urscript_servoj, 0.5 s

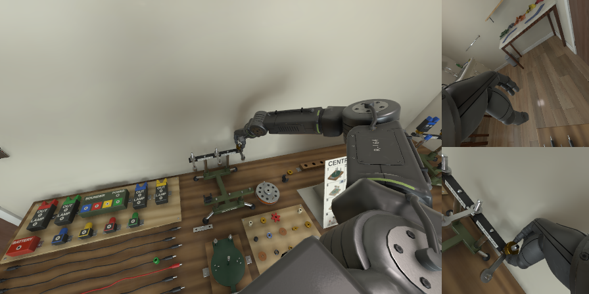R joints 96 67 -121 89 69 -33 39, 567 -400 1022, -2 0 -100, 100 -1 -2, 12, tips 10 22 104, 12 56 105, 5 37 57, -8 34 51, -17 33 46. L joints 108 71 -126 61 66 -74 91, 469 685 1109, -1 0 -100, 8 -100 0, 44, tips 12 -11 105, 20 -67 105, 6 -68 105, -8 -34 55, -18 -33 50. Torso joints 867. Base. Head -30 43. Camera 126 -42 1542, 63 -37 -68, -51 -86 0
servoj([1.6766, 1.1624, -2.1187, 1.5607, 1.2086, -0.5701, 0.6722]) # right
rq_move(218) # right
set_thumb([0.010, 0.022, 0.104]) # right
set_index([0.012, 0.056, 0.105]) # right
set_middle([0.005, 0.037, 0.057]) # right
set_ring([-0.008, 0.034, 0.051]) # right
set_little([-0.017, 0.033, 0.046]) # right
servoj([1.8859, 1.2342, -2.2054, 1.0602, 1.1605, -1.2922, 1.5878]) # left
rq_move(115) # left
set_thumb([0.012, -0.011, 0.105]) # left
set_index([0.020, -0.067, 0.105]) # left
set_middle([0.006, -0.068, 0.105]) # left
set_ring([-0.008, -0.034, 0.055]) # left
set_little([-0.018, -0.033, 0.050]) # left
set_torso([0.867])
set_base([0.000, 0.000, 0.0000])
set_head([-0.5307, 0.7517])

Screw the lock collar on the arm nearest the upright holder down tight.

servoj([1.6087, 0.9261, -2.0305, 1.5194, 0.9585, -1.3089, 1.9354]) # right
rq_move(255) # right
set_thumb([0.015, 0.039, 0.099]) # right
set_index([0.015, 0.038, 0.100]) # right
set_middle([0.005, 0.037, 0.053]) # right
set_ring([-0.008, 0.034, 0.048]) # right
set_little([-0.017, 0.033, 0.044]) # right
servoj([1.8889, 1.2337, -2.2047, 1.0591, 1.1607, -1.2951, 1.5849]) # left
set_torso([0.865])
set_base([0.000, 0.000, 0.0002])
set_head([-0.5296, 0.7517])
